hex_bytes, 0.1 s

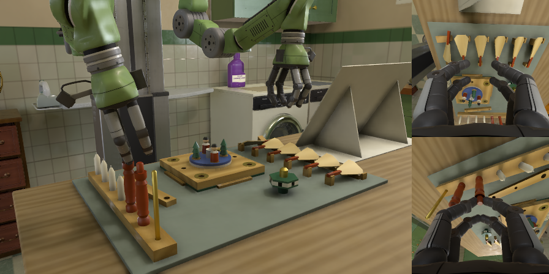R -123 170 554, 25 97 7, -26 0 96, 6, tips 18 -11 146, 18 11 146, -18 5 143, -18 -5 143. L 218 136 891, -6 100 -4, 54 0 -84, 38, tips 18 27 147, 18 -27 147, -18 -27 147, -18 27 147. Base. Camera 309, 0 25 97, 100 1 0

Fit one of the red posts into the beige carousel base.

8027FF7F98088047FFFFF8007EE81B80081D82C80081F82B8007E182B800800800800800800B2C800800800800800800800800800800800800800800800
